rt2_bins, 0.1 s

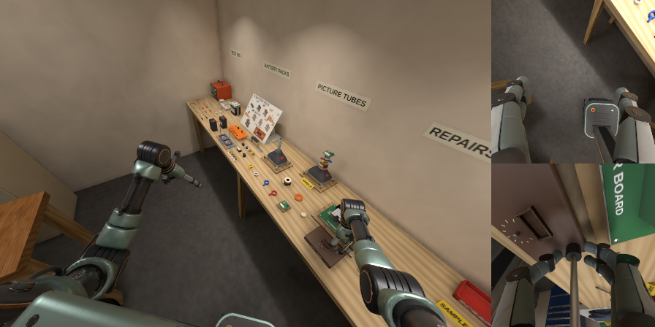R 486 -361 53, -32 -12 -94, 36 -93 0, 32, tips 0 -25 145, 12 24 146, -12 24 147. L 538 366 302, 31 2 -95, -1 -100 -3, 126, tips 0 75 145, 12 -74 147, -12 -74 147. Base. Head 11 43. Camera 136 16 853, 71 13 -69, 18 -98 0

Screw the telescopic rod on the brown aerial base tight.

0 127 128 128 128 128 170 191 128 128 128 128 128 128 128 128 128 128 128 128 128 128 128 0 128 128 128 128 128 128 128 128 128 128 128 128 128 128
